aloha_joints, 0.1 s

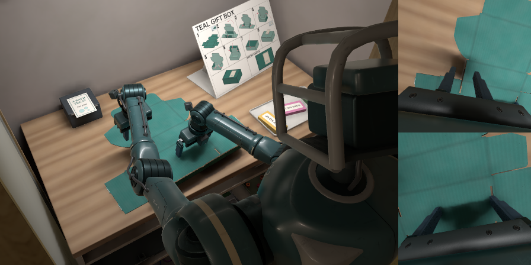R joints 42 -13 -20 50 1 -79 14, 593 -21 17, 26 5 -96, 18 -98 0, 110. L joints 62 0 -25 35 16 -82 24, 670 162 100, 23 5 -97, 16 -99 -1, 40. Torso joints 502. Base. Camera -182 369 1000, 61 -33 -73, -47 -88 0
[1.079, -0.002, -0.445, 0.615, 0.282, -1.435, 0.411, 0.36, 0.739, -0.232, -0.352, 0.865, 0.011, -1.372, 0.244, 1.00, 0.502, 0.000, 0.000, 0.000]

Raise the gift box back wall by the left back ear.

[1.099, -0.016, -0.445, 0.553, 0.282, -1.398, 0.404, 0.34, 0.741, -0.231, -0.347, 0.796, 0.029, -1.331, 0.221, 1.00, 0.500, 0.000, 0.000, 0.000]
